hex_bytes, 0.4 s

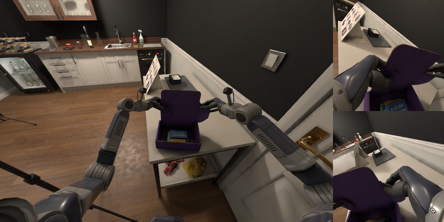R 201 391 495, -72 59 37, 46 2 89, 0, tips 15 42 124, 20 54 125, 5 53 125, -13 52 122, -28 51 109. L 2 411 514, 86 50 -6, -6 -2 -100, 3, tips 15 -37 123, 23 -55 125, 4 -56 124, -13 -57 121, -27 -56 109. Base. Head 3 40. Camera 592, 0 65 76, 100 0 0

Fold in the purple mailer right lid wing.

8057BE8084F17FEA24FFF800800800800800800800800800800800800800800800800800800800800800FFF8027F47FA800800800800800800800800800800800800800800800800800
